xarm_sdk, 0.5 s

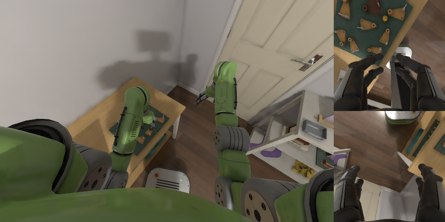R 568 -179 209, 0 0 -100, 0 100 0, 126, tips 18 -74 147, 18 74 147, -18 74 147, -18 -74 147. L 352 167 211, 0 0 -100, 0 -100 0, 27, tips 18 21 147, 18 -22 147, -18 -22 147, -18 21 147. Base. Camera 101 12 798, 53 9 -85, 17 -99 0
right.set_servo_cartesian([568.5, -178.6, 208.9, 179.9, -0.1, 180.0])
right.set_gripper_position(850)
right.move_thumb(18.4, -73.8, 146.7)
right.move_index(18.4, 73.6, 146.7)
right.move_middle(-18.4, 73.6, 146.7)
right.move_ring(-18.4, -73.6, 146.7)
left.set_servo_cartesian([351.6, 166.6, 210.7, 179.9, 0.0, 0.0])
left.set_gripper_position(180)
left.move_thumb(18.4, 21.2, 146.7)
left.move_index(18.4, -21.5, 146.8)
left.move_middle(-18.4, -21.5, 146.8)
left.move_ring(-18.4, 21.5, 146.8)
base.move(0.0, 0.0, 0.0)

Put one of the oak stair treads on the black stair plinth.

right.set_servo_cartesian([568.3, -178.3, 209.1, 180.0, 0.0, 180.0])
left.set_servo_cartesian([351.1, 167.4, 210.9, 179.9, -0.1, 0.0])
left.move_thumb(18.4, 21.1, 146.3)
left.move_index(18.4, -21.9, 146.9)
left.move_middle(-18.4, -21.9, 146.9)
left.move_ring(-18.4, 21.8, 146.9)
base.move(6.1, 16.9, -6.7)
